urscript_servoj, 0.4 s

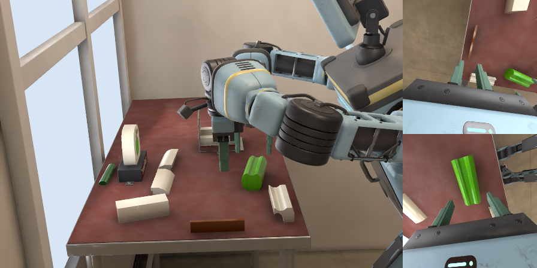R joints 123 33 -86 122 -81 93 11, 392 -102 989, 0 0 -100, -98 21 0, 76. L joints 135 37 -91 103 -73 96 -113, 477 157 1060, 0 0 -100, 0 -100 0, 28. Torso joints 407. Base. Camera 489 1311 1556, 3 -94 -34, -100 -1 -5
servoj([2.1526, 0.5756, -1.5053, 2.1216, -1.4210, 1.6299, 0.1936]) # right
rq_move(78) # right
servoj([2.3585, 0.6395, -1.5951, 1.8039, -1.2785, 1.6786, -1.9649]) # left
rq_move(191) # left
set_torso([0.407])
set_base([0.000, 0.000, 0.0000])

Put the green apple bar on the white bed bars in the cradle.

servoj([2.1064, 0.5938, -1.5334, 2.1410, -1.4795, 1.6004, 0.1898]) # right
servoj([2.3579, 0.6357, -1.5949, 1.8005, -1.2786, 1.6789, -1.9643]) # left
set_base([0.000, 0.000, 0.0002])
